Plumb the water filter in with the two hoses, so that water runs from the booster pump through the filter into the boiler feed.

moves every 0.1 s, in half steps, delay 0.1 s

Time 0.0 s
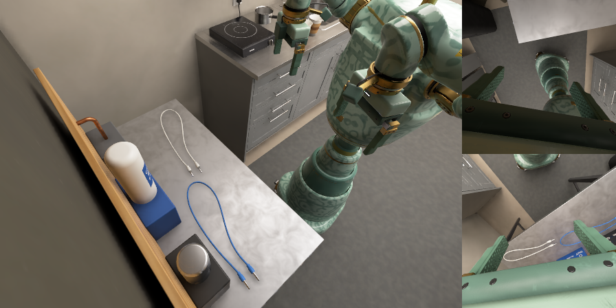C554 R542606417500600500528500404110e552556489 L570601341500600500472500596110e630564304

hold
B501501501
B505503504
B509505507
R499500496 B513508510
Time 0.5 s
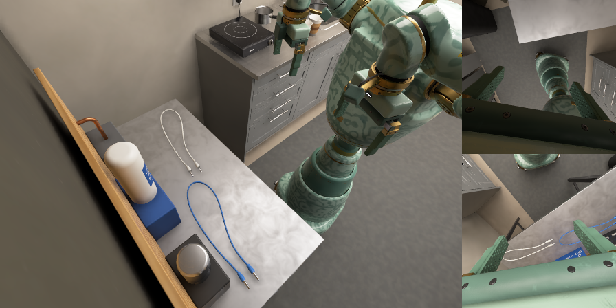C554 R542606415500600500528500404110e551556487 L570601339500600500471501596110e630564303

B517511513
R499500498 B520513516
L502498499 B522515518
B524516520
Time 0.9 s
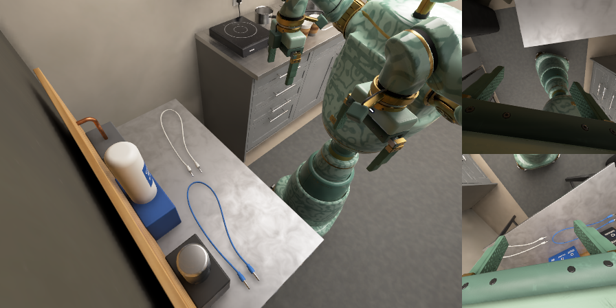C554 R536606403500600500532500405110e543556477 L568601329500600500467500594110e629564296

B526516521
B526517520
B525516520
B523515519
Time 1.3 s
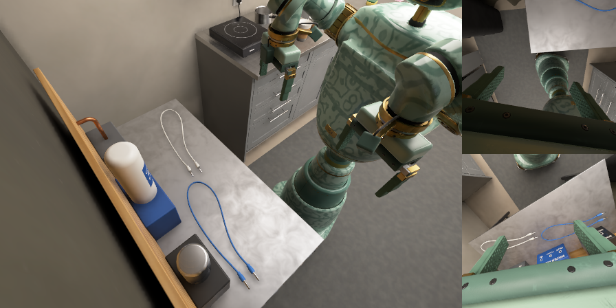C554 R529606386500600500538500408110e532556461 L565601314500600500461500592110e629564285

B521514517
B518512514
B515509511
B511506508
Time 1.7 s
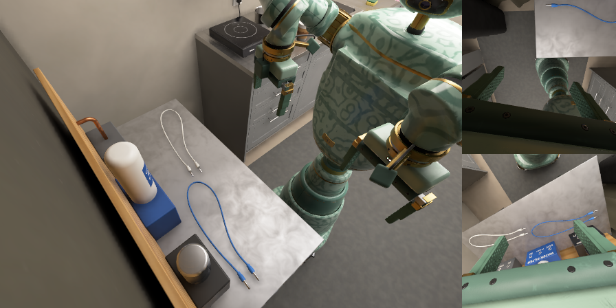C554 R525606372500600500543500410110e523556446 L565601302500600500457500590110e630564276

B506504505
hold
hold
hold
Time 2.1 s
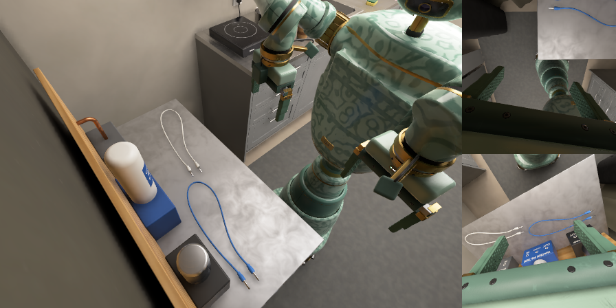C554 R524606369500600500544500410110e521556441 L565601299500600500456500590110e630564273

hold
hold
hold
hold
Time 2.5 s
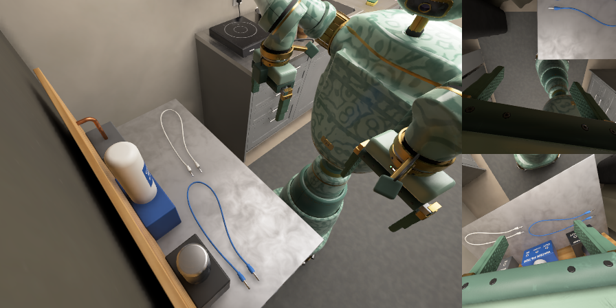C554 R524606369500600500544500410110e521556441 L565601299500600500456500590110e630564273

hold
R500504500 L500504500
R500512500e498512501 L500512500e503506501
R500522500e497522499 L500522500e503512503
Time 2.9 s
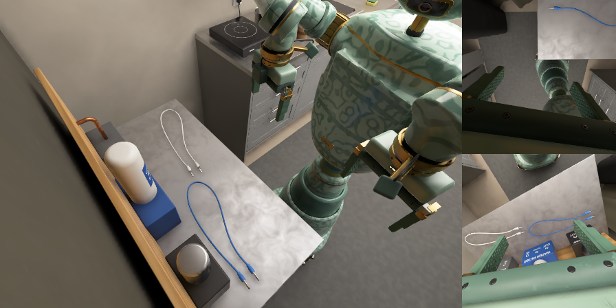C554 R524607369500600500544500410110e520556441 L565602299500600500456500590110e630564273

R500530500e496530500 L500530500e501524502
R500538500e494536500 L498536501e499532498
R500546500e491542499 L500546500e499536496
R500548500e489544500 L500548500e501536497
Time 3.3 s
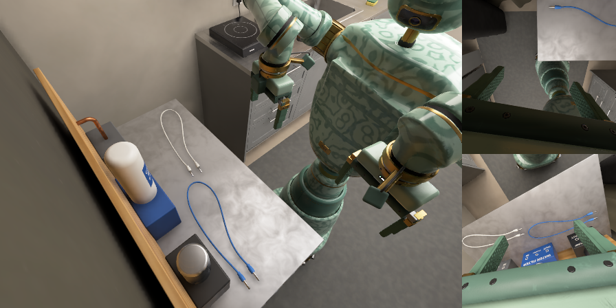C554 R524615369500600500544500410110e519563441 L564609299500600500456500590110e630569273

R500542500e491542499 L500542500e500532500
R501540502e491540499 L501540502e500530500
R501538502e491538499 L501538502e500528500
R500534500e493536498 L500534500e501526502
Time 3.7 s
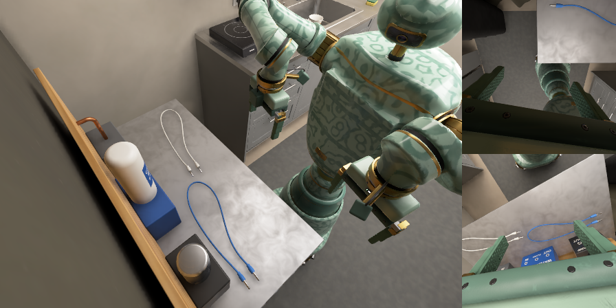C554 R524625369500600500544500410110e517573441 L564620299500600500456500590110e630577272

R500536500e493538498 L500536500e501524504
R500542500e490542497 L501542502e502522506
R500540500e490542497 L501540502e503520507
R501540502e489542498 L500538500502500499500e504518509
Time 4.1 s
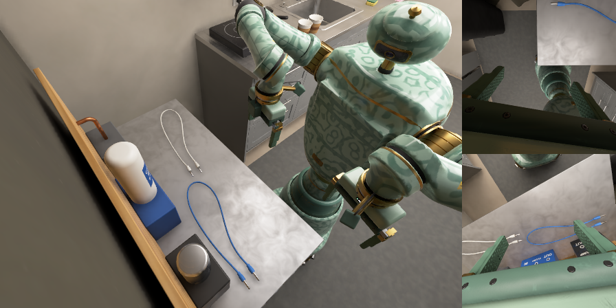C554 R524634369500600500544500410110e515581441 L564629299501600500456501590110e631583273

R501540502e489542498 L497544499501500497500e500522504
R500538500501500497500e489540498 L495546498501500497500e491530499
R500536500e490538497 L492546497501500497500e488536496
R500538500500500500500e489540498 L492550495501500497500e484542493
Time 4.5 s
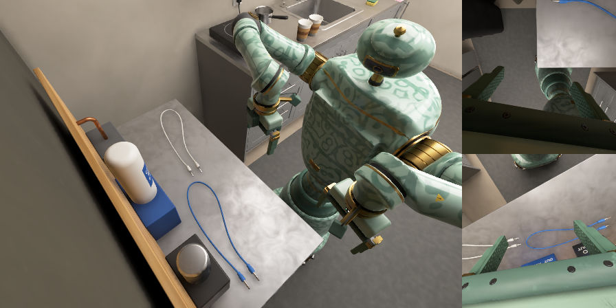C554 R523643369501600501544500410110e513591440 L563638298502600501456500590110e631588274

R501538502e489540498 L492548495502500495500e482544492
R501536502e489540498 L490548495e482544492
R501536502e488540496 L490550495501500497500e482544492
R502536499e488538496 L490550495503500497500e482544492
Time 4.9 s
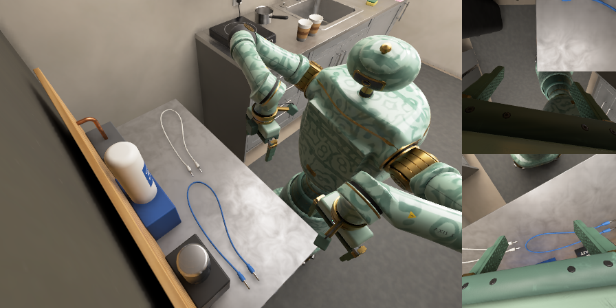C554 R523651369501600500544500410110e510599440 L561650297505600502456500590110e627598272

R502536499e488538496 L490550495502500495500e482544492
R503540501e486542497 L489556494502500495500e479548491
R501542502e484544498 L487556494502500495500e479550489
R501538502e486542497 L490554495e479548491
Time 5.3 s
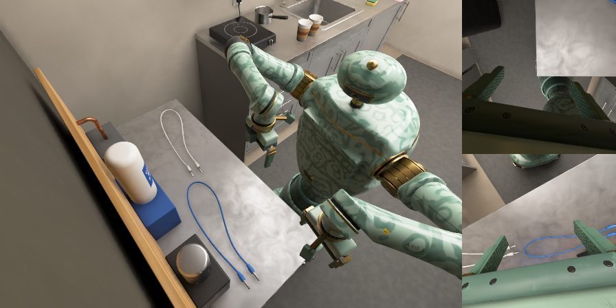C554 R524660369501600500544500410110e507608439 L558662296509600504456500590110e623608270

R503528501e488538496 L492544497501500497500e484544493
R503520501e490530497 L495532498501500497500e487534494
R503512501501500502500e495516498 L495518498e490518497
R503502503
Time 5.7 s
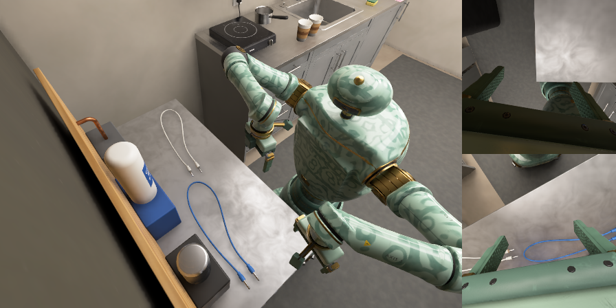C554 R524666369501600500544500410110e504617439 L556671295511599505456500590110e619617268

hold
hold
hold
hold
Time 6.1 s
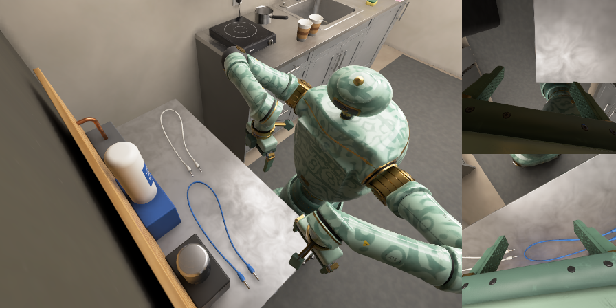C554 R524666369500600501544501410110e504617438 L556671295511599505456500590110e619618268

R485508510500510496460 L503500501
R467516519503522490460
R451524528504532483460
R441528531505536481463
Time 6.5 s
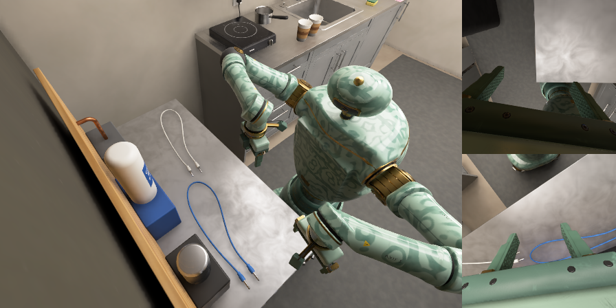C554 R519669372505600502533500406070e503619441 L556671295511599505456500590110e619618268

R436530533505540479500
R432530535502544478500
R430530536500544478500
R430532536500542478500
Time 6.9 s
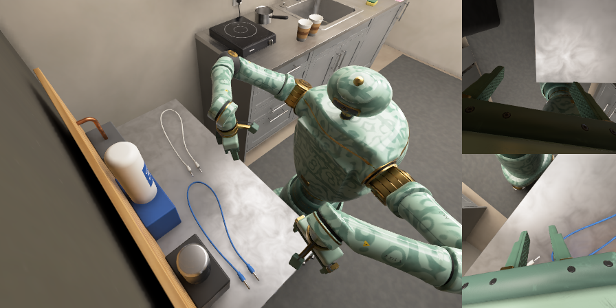C554 R504675379523597500502499400033e499628450 L556671295511599505456500590110e619618268

R429532534498542479500
R431530531496544478500
R430530529494544479500
R428530530492544479500
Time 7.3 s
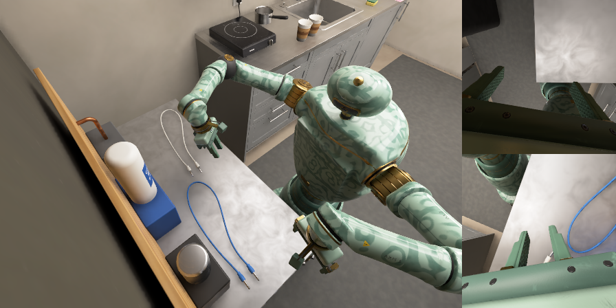C554 R488682387538592488469500405033e497637459 L556671295511599505456500590110e619618268

R426530531488544481500
R425530529487542484500
R427530528487542484500
R428530526487542484500
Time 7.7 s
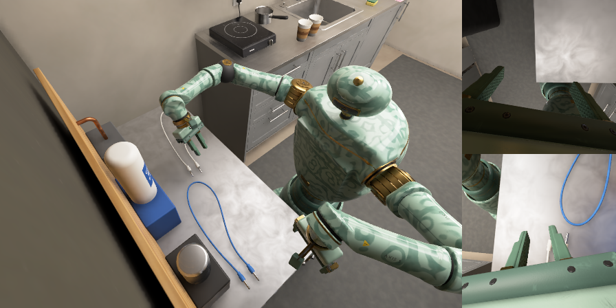C554 R472689393544584466439500421033e497646465 L556671295511599505456500590110e619618268

R434532523487538488500
R441536521486532491500
R449538518488528492500
R458538514490524495500
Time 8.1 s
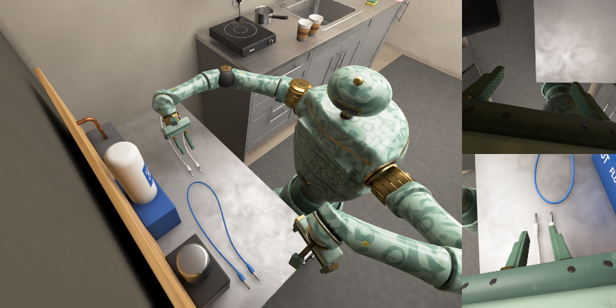C554 R457697399540575447420500440033e496654467 L556671295511599505456500590110e619618268

R468530510492518497500
R476524509494514496500
R489514504496508500500
R498504501
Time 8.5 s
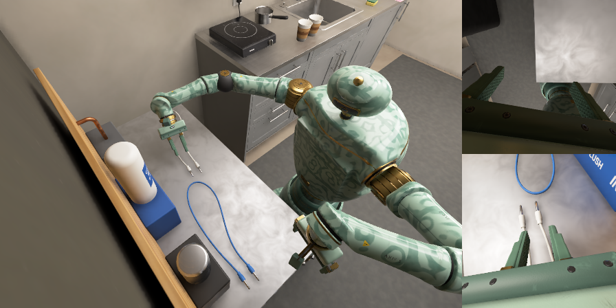C554 R451704401535570438413501451033e496659467 L556671295511599505456500590110e619618268

R500498500
hold
hold
hold
hold
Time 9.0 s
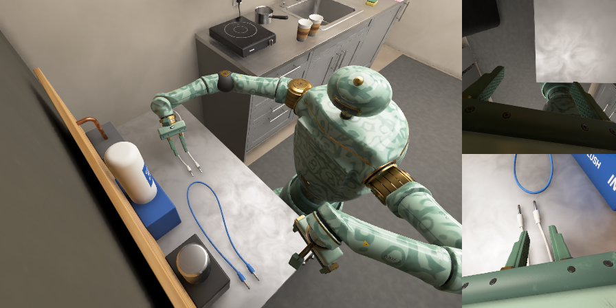C554 R450704401534570438413500452033e496660467 L556671295511599505456500590110e619618268

R502498499
R502496499
hold
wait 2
R507508491
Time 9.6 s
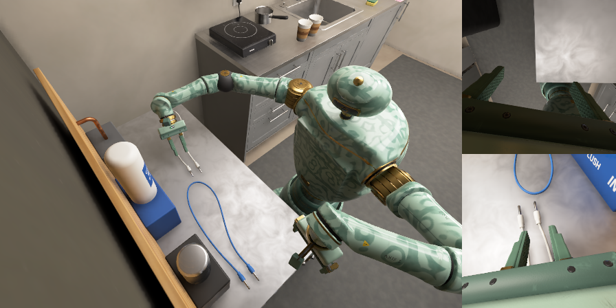C554 R450704401534570438413499452033e496660467 L556671295511599505456500590110e619618268

R514518480
R519526471500498500500
R520530469
R519530471500498500500
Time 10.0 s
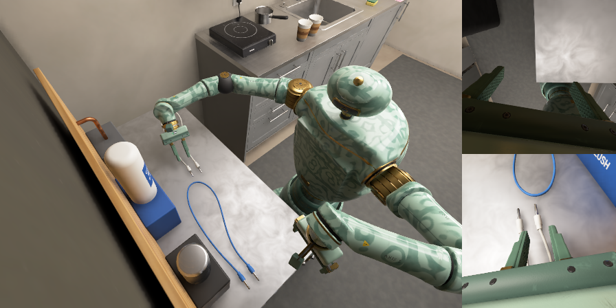C554 R453708396535570438413500451033e496661467 L556671295511599505456500590110e619618268

R515528477
R509524486
R505518492
R503514497
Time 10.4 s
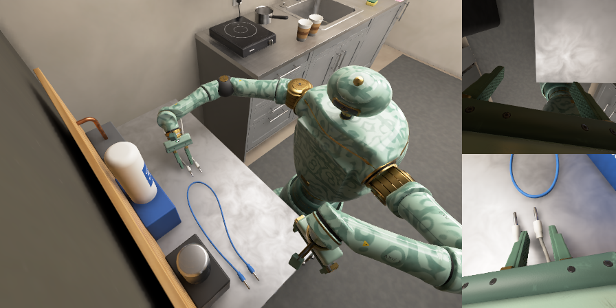C554 R456714391535570438413500450033e496665465 L556671295511599505456500590110e619618268

R502508499
hold
hold
R500504500
R500506500
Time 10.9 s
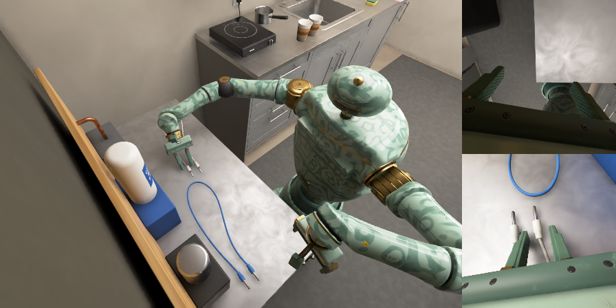C554 R456716391535570438413500450033e496666465 L556671295511599505456500590110e619618268

hold
hold
R500504500500500500467
hold
R500504500501500502500
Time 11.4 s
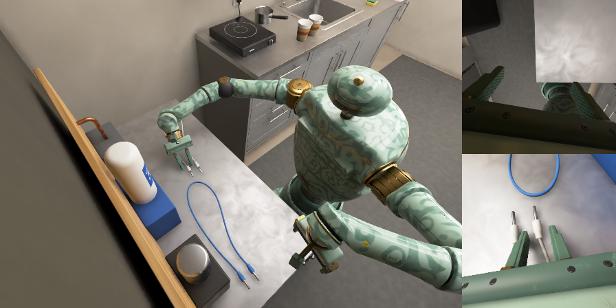C554 R456716391536570438413500450032e496666465 L556671295511599505456500590110e619618268

hold
hold
hold
R500492500
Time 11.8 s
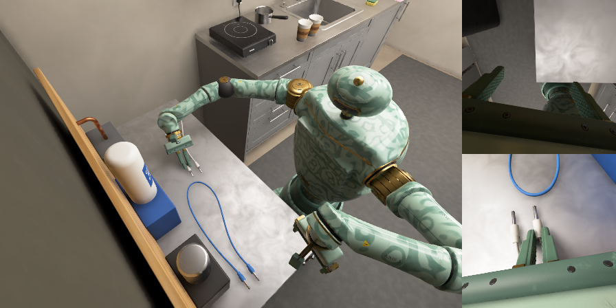C554 R456716391536570438413500450011e496666465 L556671295511599505456500590110e619618268

R498480501502502499500
R491462505500510500500
R484452513500518500500
R470450522500530500500
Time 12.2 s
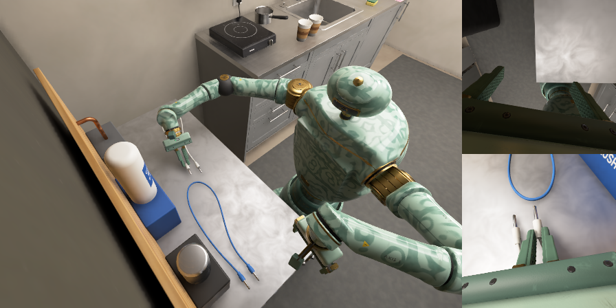C554 R455711392532571437411500455011e496664466 L556671295511599505456500590110e619618268

R457450527500540500500e514476542
R450460530500548500500e517480543
R445472534500552500500e518488542
R444484537500554500500
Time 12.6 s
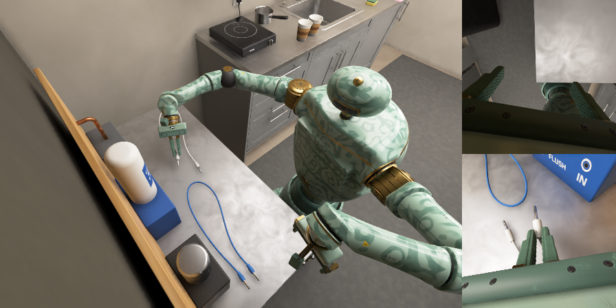C554 R445701398511571430401501486011e499660475 L556671295511599505456500590110e619618268

R442492539500554500500
R442494539500554500500
R443496541500554500500
R443498541501554502500
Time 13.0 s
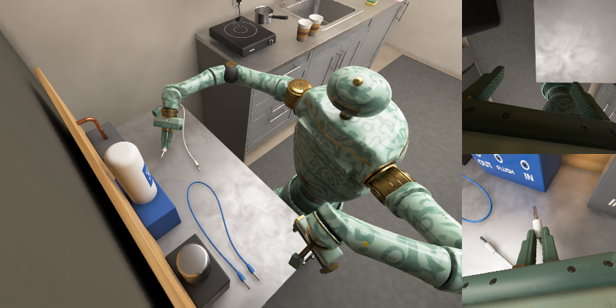C554 R431700406482571432404501527011e503659482 L556671295511599505456500590110e619618268

R445498541501554502500
R448498542500552500500
R449498541500550500500
R456500536502542499500
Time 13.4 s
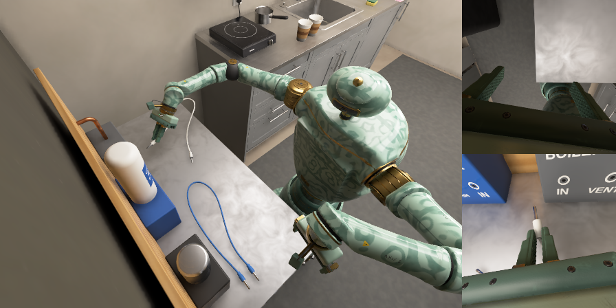C554 R419699416456571444422501562011e504658485 L556671295511599505456500590110e619618268

R468500527502532499500
R484500515500520500500
R495498504
hold
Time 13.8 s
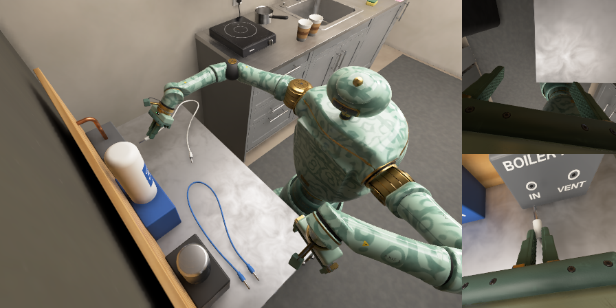C554 R413699420446571454436501577011e504657484 L556671295511599505456500590110e619618268

hold
R493500494
R486500486
R479500480501500502500
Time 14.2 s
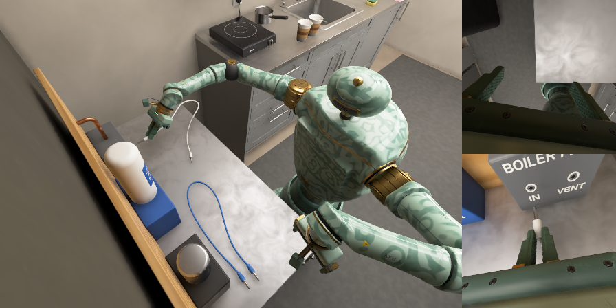C554 R412699419446571454436501577011e503657483 L556671295511599505456500590110e619618268

R476498477
R478496481
R481498484
R484498487
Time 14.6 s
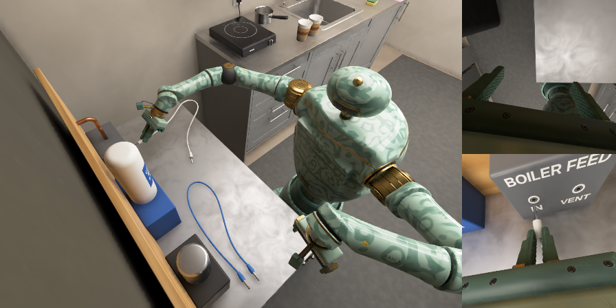C554 R407699415446571454436500577011e500657477 L556671295511599505456500590110e619618268

R487498488
R490498491
R494498496
R497500497
